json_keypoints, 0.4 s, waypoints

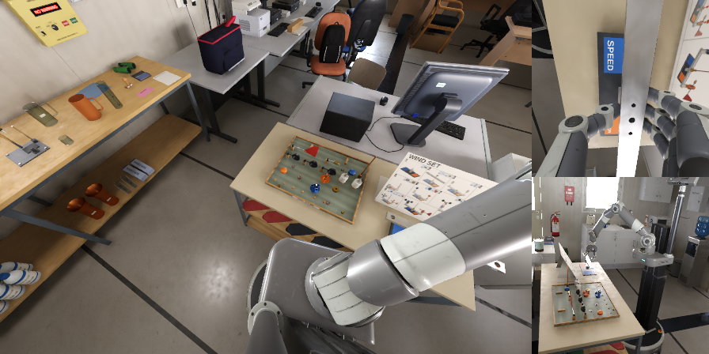R 366 -498 120, 7 -3 -100, 96 -26 8, 34, tips 0 -10 174, 30 47 179, 0 47 179, -30 47 179. Base. Camera 7 174 925, 52 14 -85, 25 -97 0
{"arm": {"points": [357.0, -494.2, 239.3, 340.0, -491.2, 117.6, 391.5, -505.4, 121.8], "thumb": [0.0, -9.6, 173.7], "index": [30.3, 47.2, 178.5], "middle": [0.0, 47.2, 178.6], "ring": [-30.3, 47.2, 178.7]}, "base": [0.0, 0.0, 0.000]}

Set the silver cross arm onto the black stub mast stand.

{"arm": {"points": [356.7, -493.5, 230.7, 347.2, -492.9, 109.5, 384.3, -503.1, 112.7], "thumb": [0.0, 13.0, 160.7], "index": [30.3, 30.5, 176.3], "middle": [0.0, 30.5, 176.3], "ring": [-30.3, 30.5, 176.2]}}
